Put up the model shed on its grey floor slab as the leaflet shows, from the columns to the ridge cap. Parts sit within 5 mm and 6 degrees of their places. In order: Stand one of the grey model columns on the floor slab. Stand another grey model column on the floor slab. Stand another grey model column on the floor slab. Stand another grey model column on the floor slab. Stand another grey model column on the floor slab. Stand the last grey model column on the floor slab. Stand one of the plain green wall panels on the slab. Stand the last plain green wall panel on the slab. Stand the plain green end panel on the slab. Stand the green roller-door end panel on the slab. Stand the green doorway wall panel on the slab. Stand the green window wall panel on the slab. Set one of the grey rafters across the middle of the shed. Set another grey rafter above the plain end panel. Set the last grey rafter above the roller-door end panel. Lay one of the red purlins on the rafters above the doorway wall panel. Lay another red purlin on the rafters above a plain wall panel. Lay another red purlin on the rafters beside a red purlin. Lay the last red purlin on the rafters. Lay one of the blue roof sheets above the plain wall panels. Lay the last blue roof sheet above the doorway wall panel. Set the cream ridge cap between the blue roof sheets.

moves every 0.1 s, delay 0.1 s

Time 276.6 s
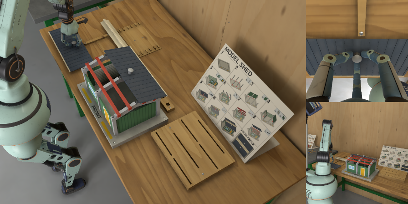C554 R392799563500600500498500400022t500482647i516509647m483509647e379664518

Rt500504498i494496496m506497497
Rt500507496i490494493m509495494
R500496500t500508496i490494494m510494494
R500489500
R500480500
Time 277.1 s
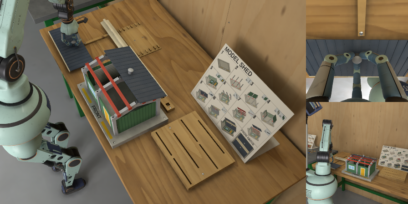C554 R392798563500600500498500400014t500485645i513507645m487507645e379664518

R500470500
R500460500500500499500t500508496i489493494m510495495
R500453500
R500448500501500498500
R500448500501500498500t500507497
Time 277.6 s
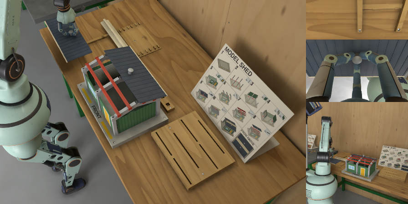C554 R392778563501600501499501400014t500485645i513507645m487507645e374655506

R501451498501500498500
R505456494501500498500
R511463488
R517471481500499499500
R523480474501499498500
